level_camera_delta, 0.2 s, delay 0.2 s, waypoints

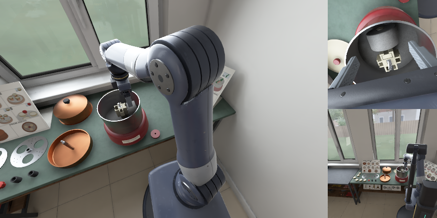R -174 459 425, -1 100 0, 38 0 -92, 96. Base. Camera 719, 0 79 61, 100 0 0

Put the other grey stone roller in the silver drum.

R492480517499500500500
